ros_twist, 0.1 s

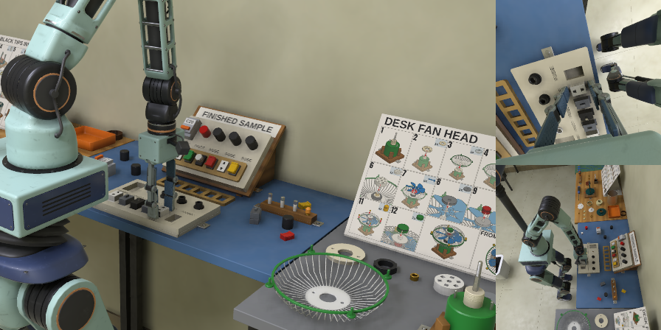R 328 -48 45, 0 0 -100, -100 1 0, 46. Base. Camera -805 -987 704, 79 50 -35, 54 -84 5

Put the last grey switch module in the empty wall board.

twist: {linear: {x: -0.001, y: 0.002, z: 0.007}, angular: {x: 0.00, y: 0.00, z: 0.00}}
gripper: {position: 0.047}
cmd_vel: {linear: {x: 0.000, y: 0.000}, angular: {z: 0.00}}
